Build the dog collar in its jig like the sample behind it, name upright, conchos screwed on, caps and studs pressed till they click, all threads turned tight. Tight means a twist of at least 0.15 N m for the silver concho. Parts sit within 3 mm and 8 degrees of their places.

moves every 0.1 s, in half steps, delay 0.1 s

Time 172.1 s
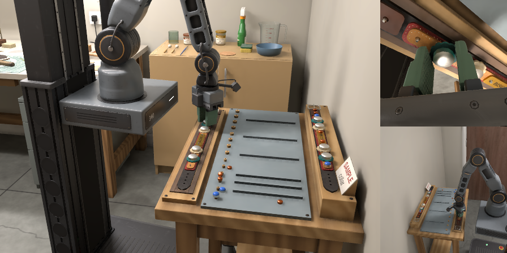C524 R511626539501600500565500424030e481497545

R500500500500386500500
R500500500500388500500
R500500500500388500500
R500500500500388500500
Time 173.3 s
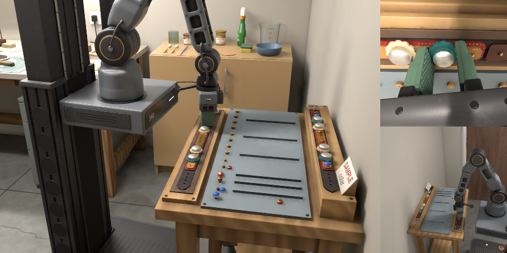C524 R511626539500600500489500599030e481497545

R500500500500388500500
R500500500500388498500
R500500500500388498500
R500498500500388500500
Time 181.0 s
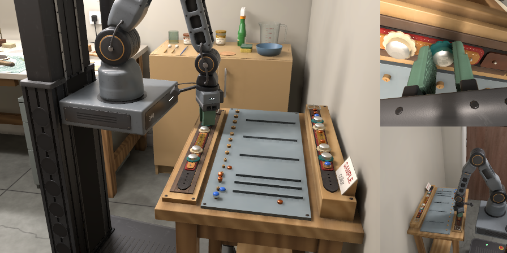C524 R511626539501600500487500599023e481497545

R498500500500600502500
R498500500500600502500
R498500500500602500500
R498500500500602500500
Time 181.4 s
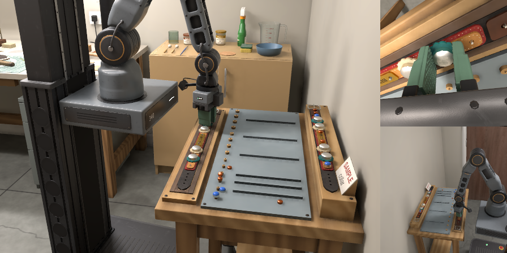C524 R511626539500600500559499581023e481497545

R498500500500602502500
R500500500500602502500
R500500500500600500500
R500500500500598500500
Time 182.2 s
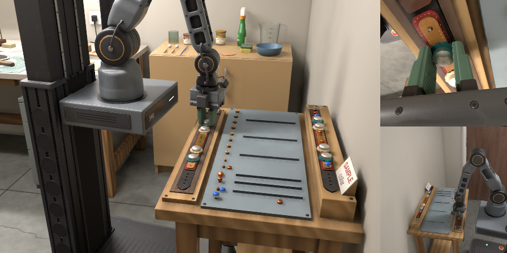C524 R511626539501600500588499452023e481497545

R500500500500542500500
hold
hold
hold
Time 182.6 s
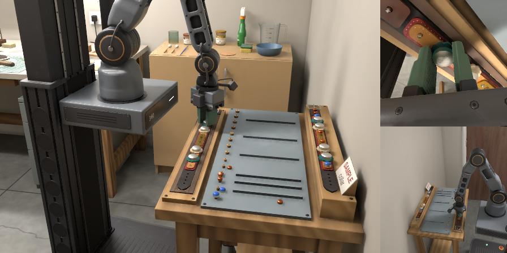C524 R511626539501600500570499428023e481497545

R500500500500520500500
R500502500500538500500
R500502500500528500500
hold
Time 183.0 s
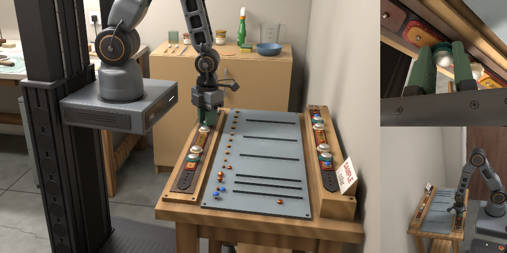C524 R511626539501600500559499420023e481497545

hold
R500500500500502500510
R500500500500502500508
hold
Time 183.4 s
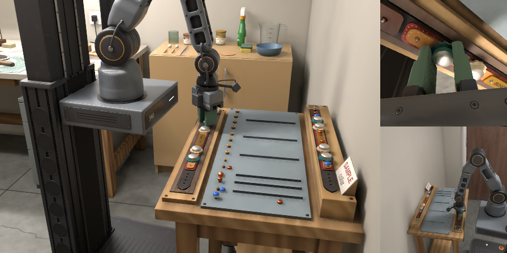C524 R511626539501600500556499417023e481497545

hold
hold
hold
R500488500
R499476494500500500493
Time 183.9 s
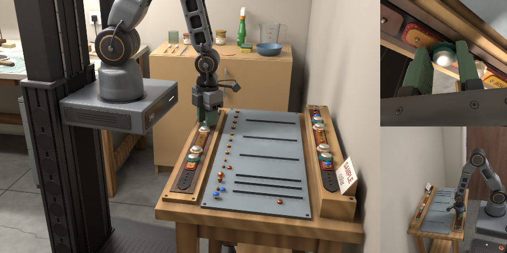C524 R511626539500600500556499417031e481497545

R501472467500496500500
R502476437500490500500
R505486412500484500500
R505494400500482500500
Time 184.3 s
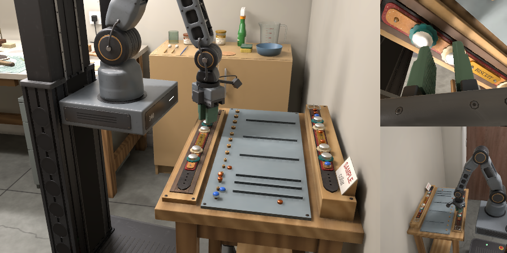C524 R512621530501600500560499420024e476495542

R506500394500482502500
R506502392500482502500
R506502392500482500500
R506500392498482500500
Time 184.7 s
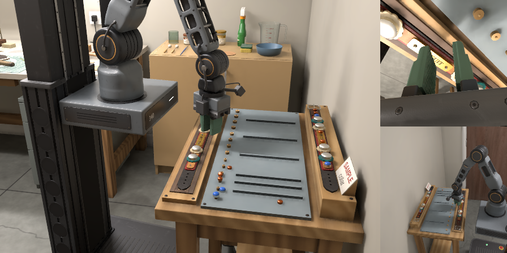C524 R513620510500600501569501428024e476497532

R503500390498480500500
R506502392498480500500
R506502392498482500500
R506502394498482500500
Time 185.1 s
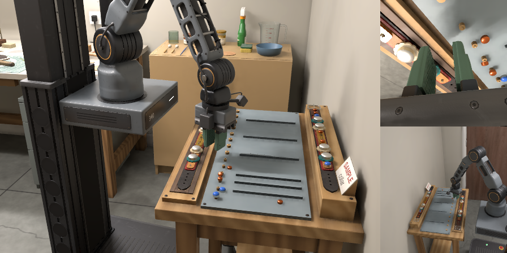C524 R514620486500600500578500438024e477502520

R505500398500482500500
R504502408500482500500
R503510431498484500500
R503518455498486500500
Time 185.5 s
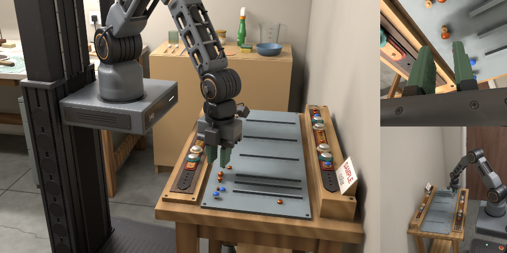C524 R515621462500600500587500450024e478509509

R503514477
hold
hold
hold
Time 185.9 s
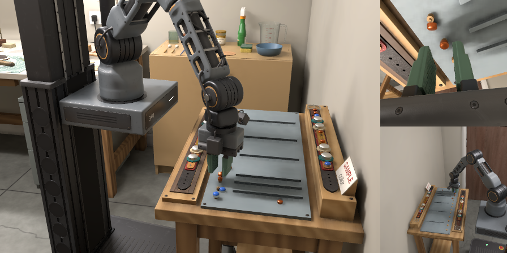C524 R515623458500600500589500455024e479513505

R500512500
R500526500
R500526500
R500520502
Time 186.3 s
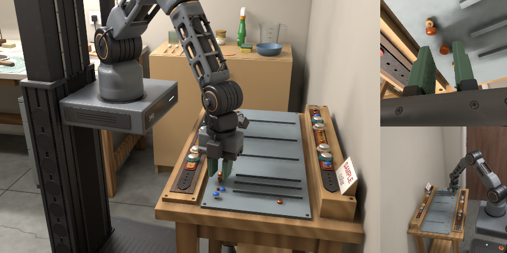C524 R515627458500600500589500455024e480514505

R500510500
R500506500
hold
hold
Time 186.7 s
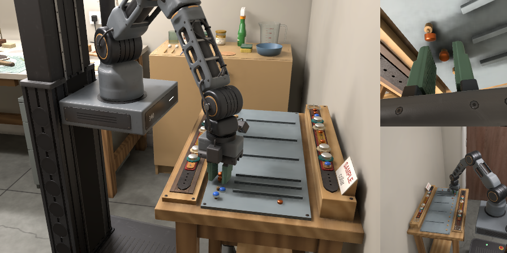C524 R515629458500600500589500455024e481516504

R500500500500500500476
hold
hold
hold
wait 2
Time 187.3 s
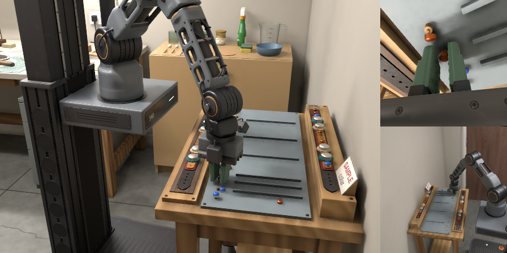C524 R515629458500600500589500455011e481516503

hold
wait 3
R500490500
R499478504
R496468525
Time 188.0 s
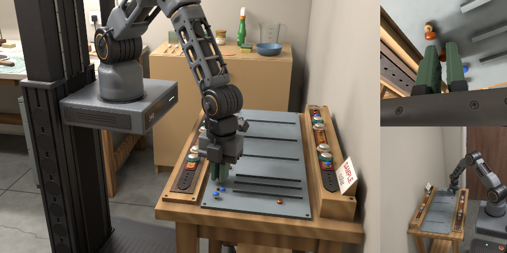C524 R515627458500600500589500455010e481516504

R495466547
R491476570
R489490585
R486498593
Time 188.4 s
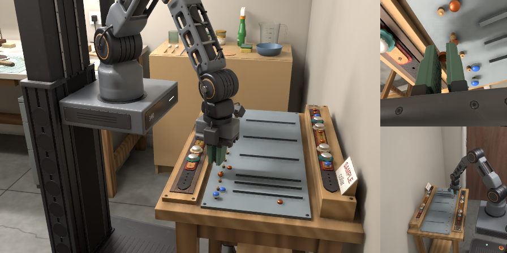C524 R513622470500600499589500455010e478508511

R486500593
R486500593
R488500593
R488500593
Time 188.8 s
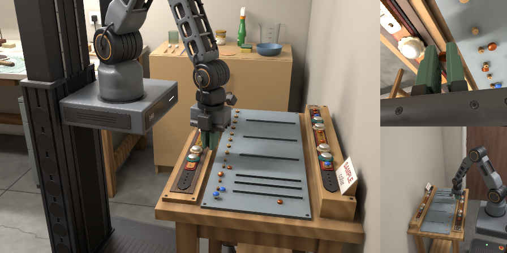C524 R510622491500600499589500455010e476501521

R486500591
R487502587
R488504579
R493510558
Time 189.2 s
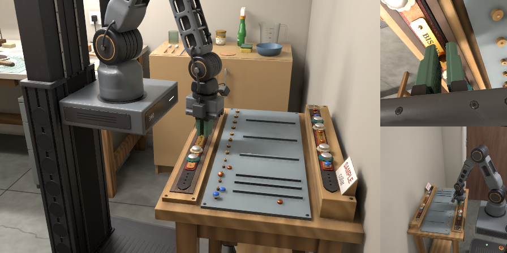C524 R508622510500600499589500455010e475497531

R496514539
R497512519
R499504506
hold
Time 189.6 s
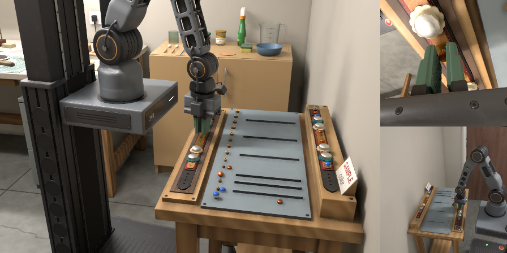C524 R507624517500600500589500455010e477497534

hold
R500504500
R502506498
R502508498500498498500
R500508500
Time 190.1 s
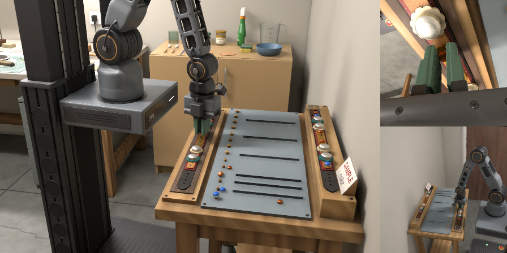C524 R507625518500600500589500455010e477497534

R498512500500500500500
R500514500
R500516500
R498518500
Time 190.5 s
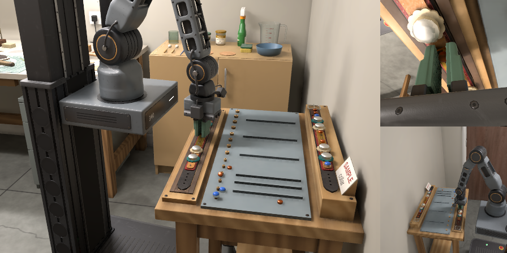C524 R507626517500600500589500455010e479498533

R498520500
hold
hold
R498508500
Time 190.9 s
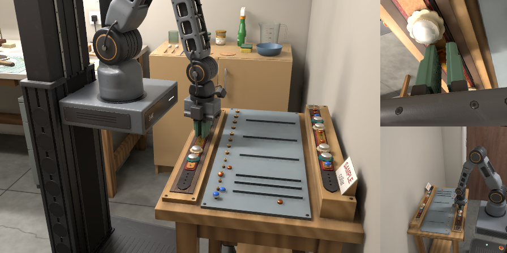C524 R507627517501600500589499455011e479498532

R498502500500500500510
R498500500500500500507
hold
hold
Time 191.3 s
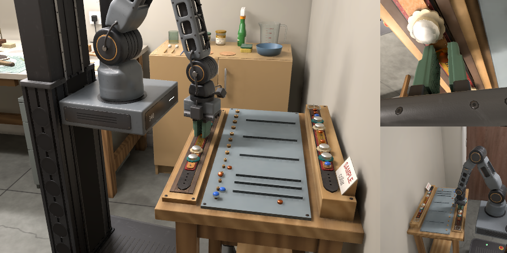C524 R507627518501600500589499455018e479498533

hold
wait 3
R500490500
R501478496500500500509
R502470471
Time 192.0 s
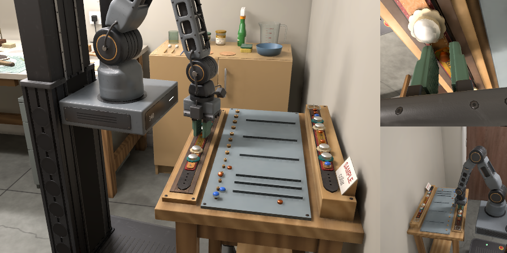C524 R507626517501600500589499455018e478498533

R503470443
R505482416
R505494402
R507500398
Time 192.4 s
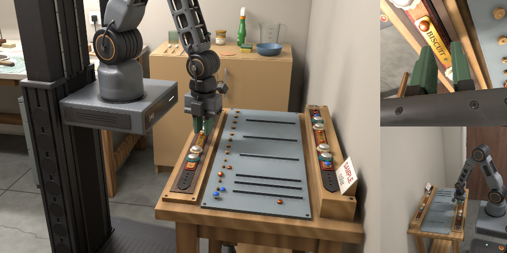C524 R507620506501600500589499455025e474496530

R506502396
R506502396
R506500396
R506500396
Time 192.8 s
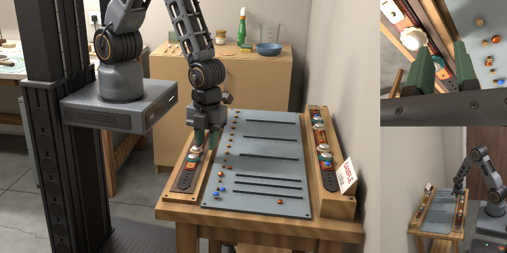C524 R509620484501600500589500455027e475501519

R507502398
R507502398
R507500398
R505500404
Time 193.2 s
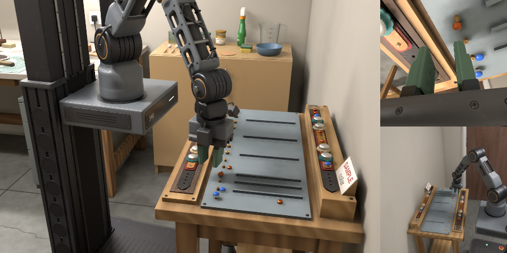C524 R510620461500600500589500455027e476509508

R505504414
R504512435
R503516455
R501512480
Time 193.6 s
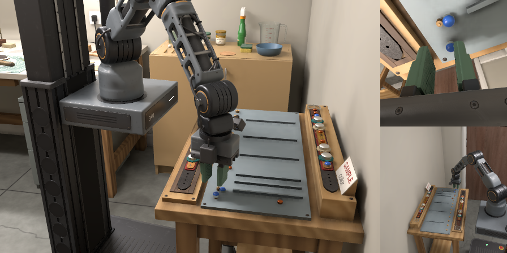C524 R511621442500600500589500455027e476518499

R501504494
hold
hold
R500514500
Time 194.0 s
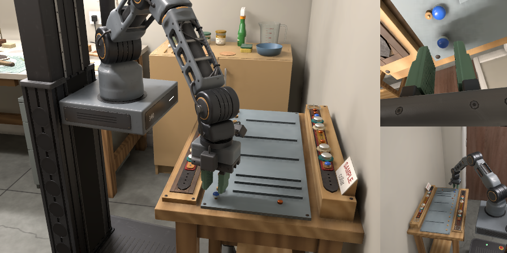C524 R511623440500600500589500455027e477521497

R500526500
R500526500
R500520500
R502512500
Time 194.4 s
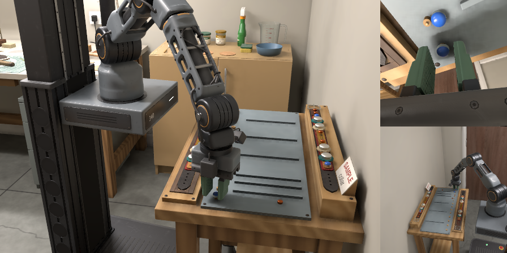C524 R511628440500600500589500455027e478523495

hold
R500502502
R498500502500500500480
R500500500
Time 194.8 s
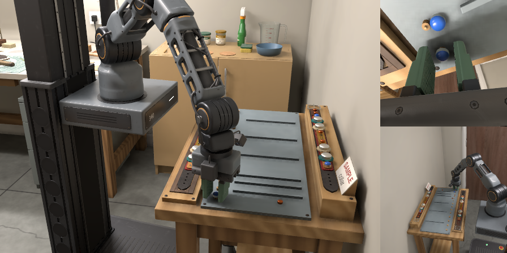C524 R511629440500600500589500455027e478524495

hold
hold
hold
hold
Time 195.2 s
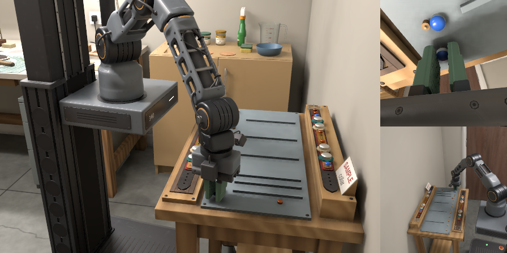C524 R511629440500600500589499455014e478524495

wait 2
R500490500
R499478504
R491470522500494502500
R482470541500490502500
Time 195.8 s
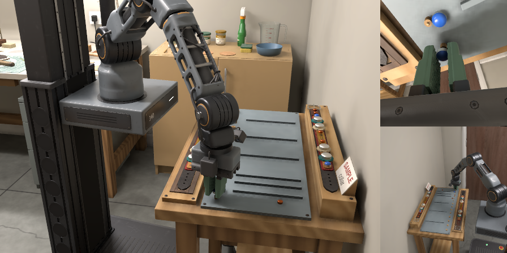C524 R511626440500600500590500455013e477522496

R475480559500488500500
R469492572500486500500
R465498576502484500500
R465500576502484500500
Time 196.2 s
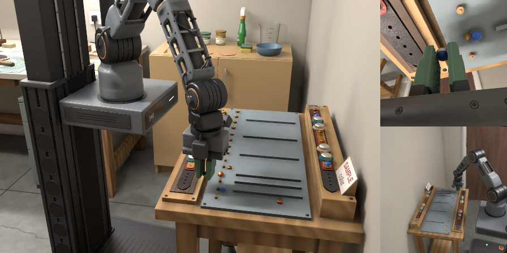C524 R505622454500600499594500465013e474512503

R469502572500484500500
R472504565500484500500
R479510550500486502500
R487514532502490502500
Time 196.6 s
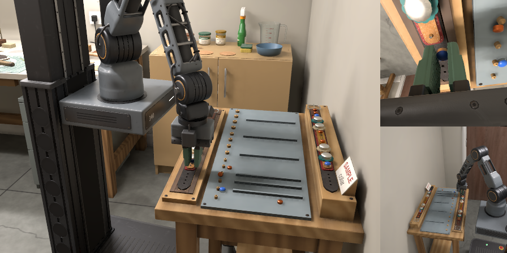C524 R499623467500600499597499475013e471505510

R494510515
R497504505500498500500
hold
hold
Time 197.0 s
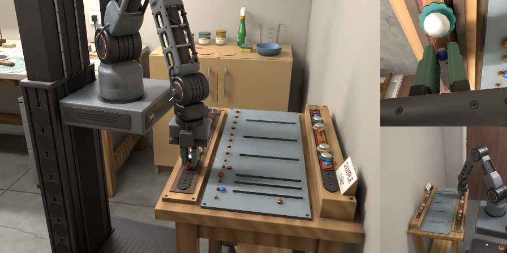C524 R497625472500600500598500480013e471504511

R500502498
R500506498
R500508498
R500510500
R500512500
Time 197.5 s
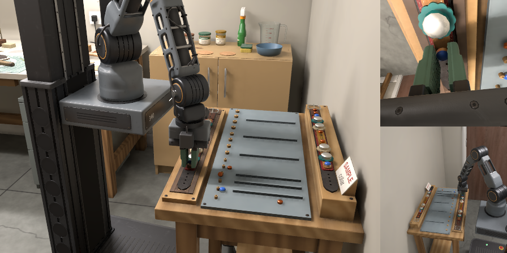C524 R497626471500600500598500480013e471505510

R500514500
R500516500
R500520500
R500522502
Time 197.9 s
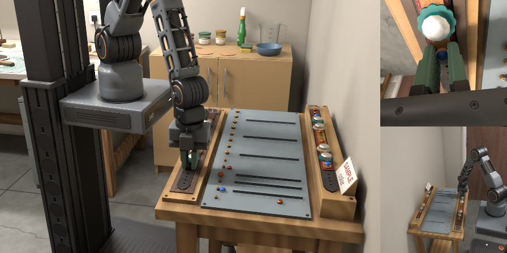C524 R497627472500600500598500480013e472506509

R498518502
hold
hold
R498510502
R498506502500500500510
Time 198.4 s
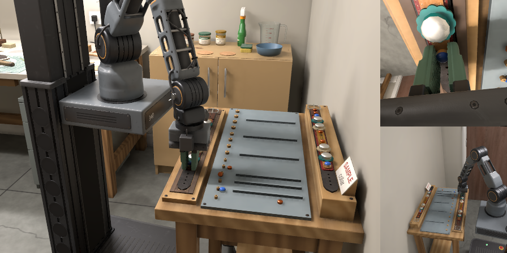C524 R497627471500600500598500480013e472506509

R498504502500500500507
hold
hold
hold
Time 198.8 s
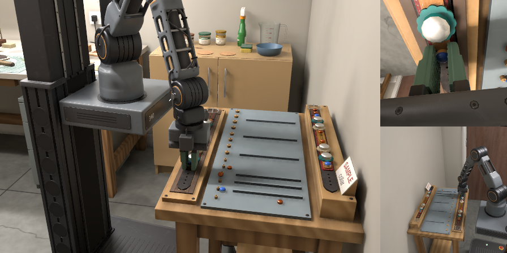C524 R497627472500600499598500480015e472506509

R500504500
R500502500
R500490500
R502478500
